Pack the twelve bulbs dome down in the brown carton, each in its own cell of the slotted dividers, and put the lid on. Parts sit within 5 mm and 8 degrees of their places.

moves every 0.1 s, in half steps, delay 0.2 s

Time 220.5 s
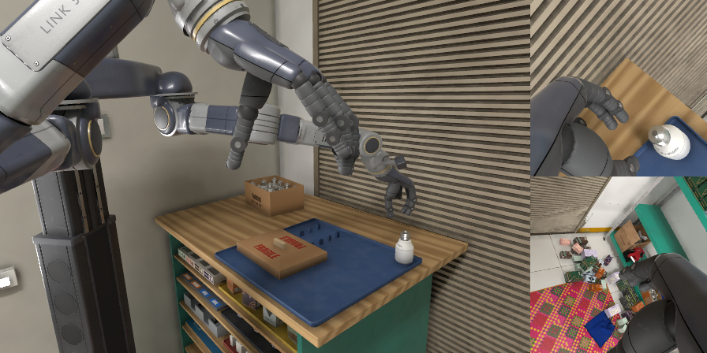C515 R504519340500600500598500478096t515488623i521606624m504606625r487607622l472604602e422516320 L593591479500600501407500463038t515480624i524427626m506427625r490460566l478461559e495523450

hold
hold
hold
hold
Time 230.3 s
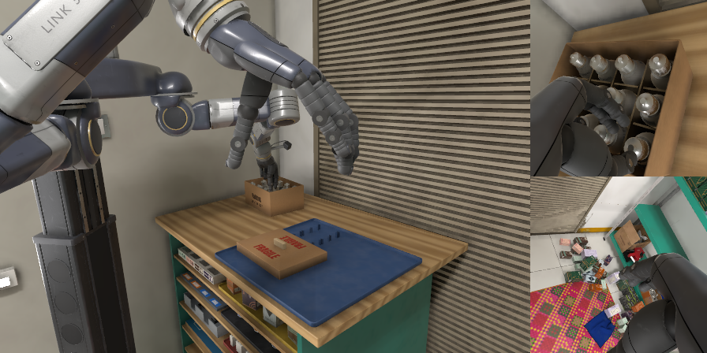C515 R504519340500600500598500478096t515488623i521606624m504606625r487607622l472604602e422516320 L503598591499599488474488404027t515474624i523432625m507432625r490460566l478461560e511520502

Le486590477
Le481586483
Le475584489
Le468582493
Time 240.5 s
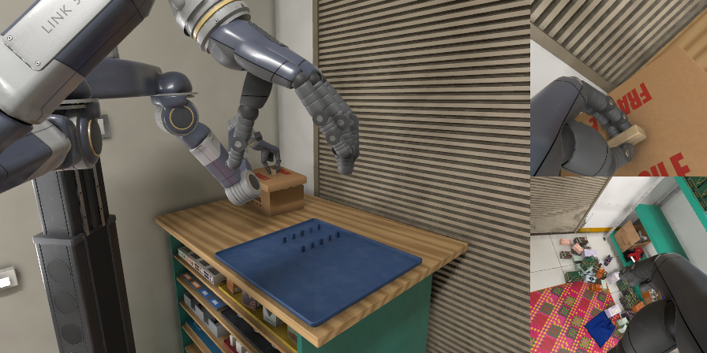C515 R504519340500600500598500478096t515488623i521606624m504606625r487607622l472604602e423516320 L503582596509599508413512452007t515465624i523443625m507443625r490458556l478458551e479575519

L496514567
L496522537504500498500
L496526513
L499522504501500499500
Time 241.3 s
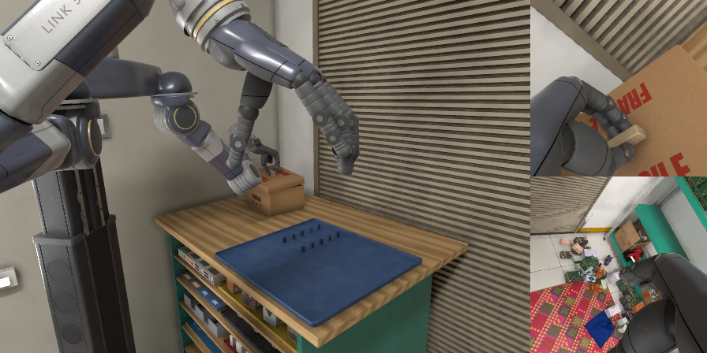C515 R504519340500600500598500478096t515488623i521606624m504606625r487607622l472604602e423516320 L504589612510599512414515451007t515465624i523443625m507443625r490458556l478458551e479572527

L502514510486500506500
L502518507489500506500
L500520503492500503500
L497520500
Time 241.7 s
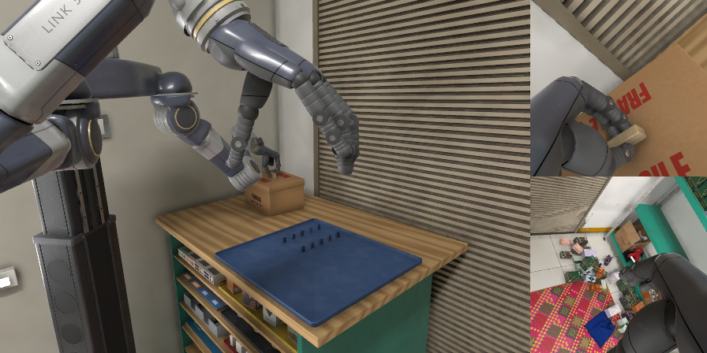C515 R504519340500600500598500478096t515488623i521606624m504606625r487607622l472604602e423516320 L504592614506600503414507450007t515465624i523443625m507443625r490458556l478458551e479569531

L496520499
L497512497
hold
hold
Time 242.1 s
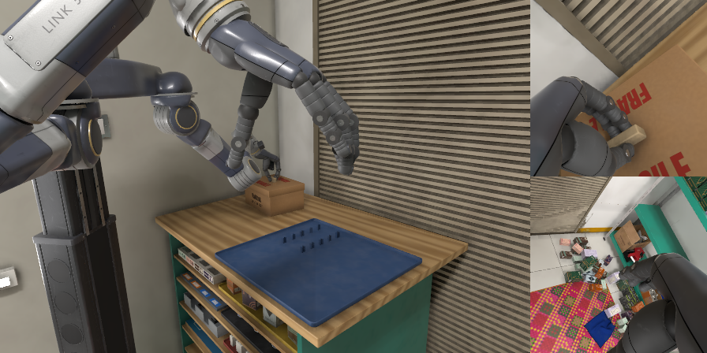C515 R504519340500600500598500478096t515488623i521606624m504606625r487607622l472604602e423516320 L504596614506600501413506450007t515465624i523443625m507443625r490458556l478458551e479570531

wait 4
L499498499
hold
hold
hold
Lt501490497i499505498m499505498
Lt500501500i500501500m500501500
Lt500501500i500498500m500499500
Lt500502500i500497500m500497500
Lt500503500i500496500m500496500
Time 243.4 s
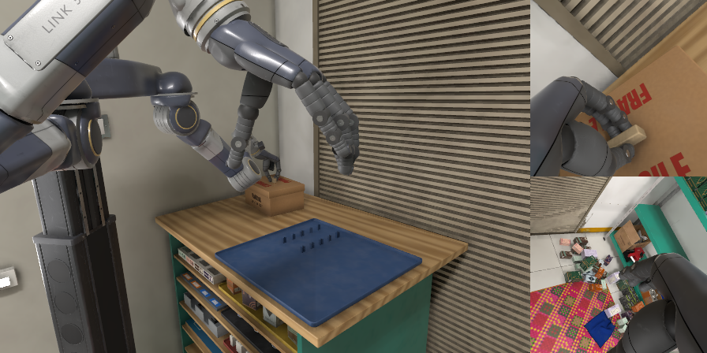C515 R504519340500600500598500478096t515488623i521606624m504606625r487607622l472604602e423516320 L504596614506600502413506450009t515467624i524443626m507443625r490458556l478458551e479570531

Lt500507500i500492500m500491500r500501502l500501501
Lt500506500i500493500r501503503l501502505
Lt500503500m499495500r500501506l500501503
Lt500501500i500498500r500501504l501502503
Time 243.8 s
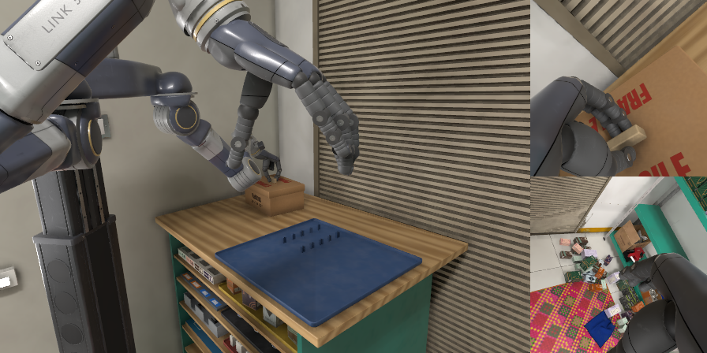C515 R504519340500600500598500478096t515488623i521606624m504606625r487607622l472604602e423516320 L504596614506600502413506450021t515472624i524436626m507436625r490458557l478459552e479570531

Ll501502503
Lr500500502
Lr500500502
L497486500r500500502l500500502
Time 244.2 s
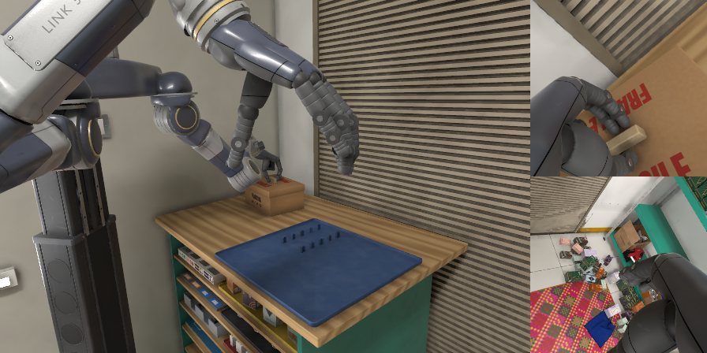C515 R504519340500600500598500478096t515488623i521606624m504606625r487607622l472604602e423516320 L504596614506600502413506450026t515474624i524433626m506433625r490460562l479462557e479570531

L497460500r500500502
L494434492r500500502
L486416479l500499501
L474420457
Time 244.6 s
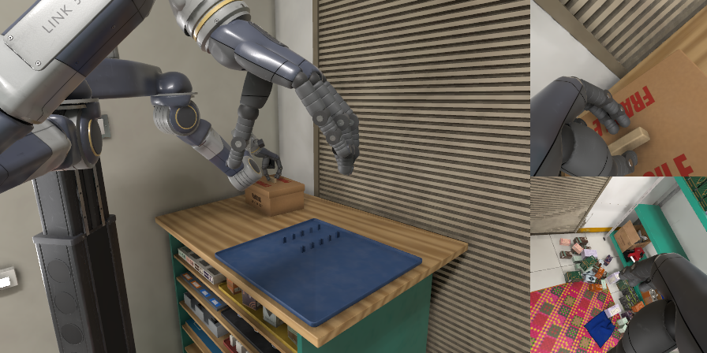C515 R504519340500600500598500478096t515488623i521606624m504606625r487607622l472604602e423516320 L504591614506600502414506450026t515474624i524433626m506433625r490460565l479462559e480568532

L457442434e510504482
L448462418e504516469
L446472411
L451478420
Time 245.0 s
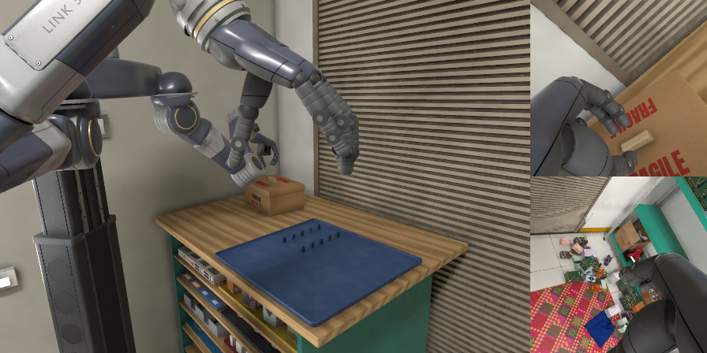C515 R504519340500600500598500478096t515488623i521606624m504606625r487607622l472604602e423516320 L497576603506600502414506450026t515474624i524433626m506433625r490460566l478461560e482568529

L460486437
L474492460
L488496484
hold
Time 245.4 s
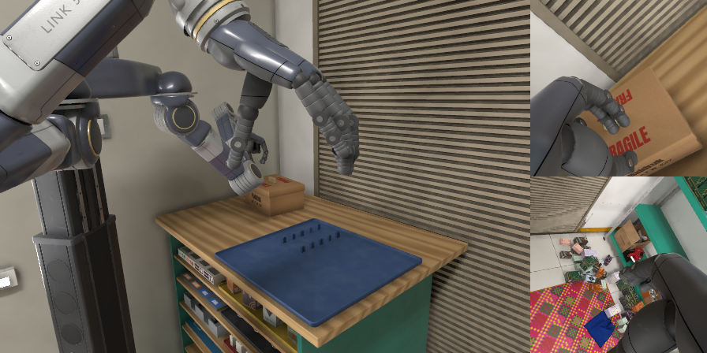C515 R504519340500600500598500478096t515488623i521606624m504606625r487607622l472604602e423516320 L488571587506600503414507450026t515474624i524433626m506433625r490460566l478461560e480572524

hold
hold
hold
hold
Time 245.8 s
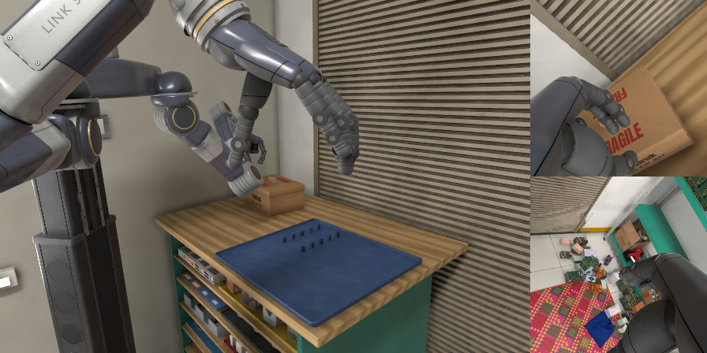C515 R504519340500600500598500478096t515488623i521606624m504606625r487607622l472604602e423516320 L487571586506600502414506450026t515474624i524433626m506433625r490460566l478461560e480572524

hold
hold
hold
hold
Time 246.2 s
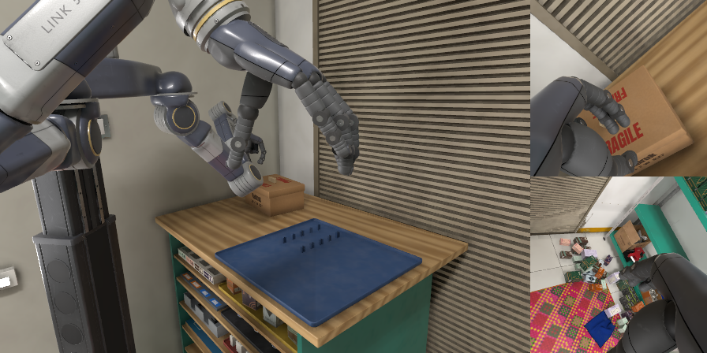C515 R504519340500600500598500478096t515488623i521606624m504606625r487607622l472604602e423516320 L487571586506600502413506450026t515474624i524433626m506433625r490460566l478461560e480572524

hold
hold
hold
hold
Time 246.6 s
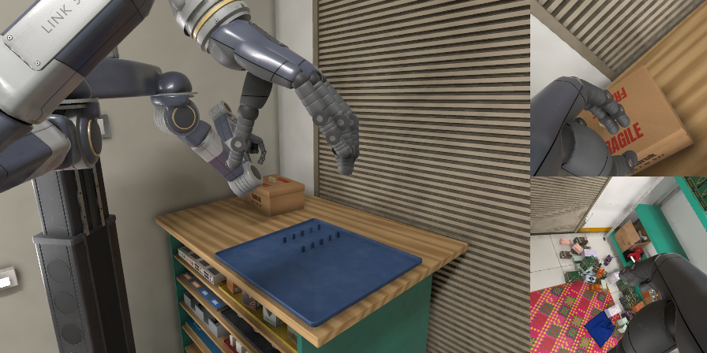C515 R504519340500600500598500478096t515488623i521606624m504606625r487607622l472604602e423516320 L487571586506600502413506450026t515474624i524433626m506433625r490460566l478461560e480572524

done
